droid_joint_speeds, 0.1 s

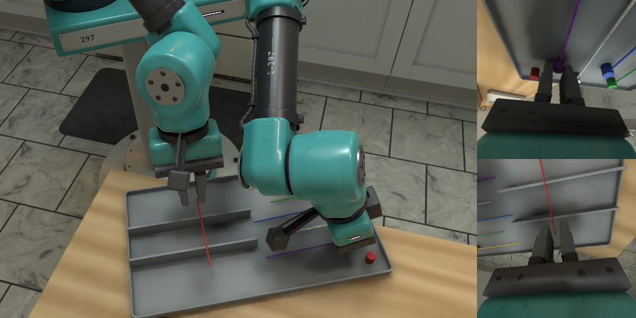R joints -17 51 97 -50 33 65, 720 -74 79, 26 -3 -96, -13 -99 0, 14. L joints -12 76 47 -42 70 111, 845 135 28, 5 33 -94, -98 18 1, 15. Camera 1149 -158 659, -61 22 -76, 34 94 0

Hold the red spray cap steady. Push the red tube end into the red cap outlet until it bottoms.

[0.00, 0.00, 0.00, 0.00, 0.00, 0.00, 0.85, 0.00, 0.00, 0.00, 0.00, 0.00, 0.00, 0.70]
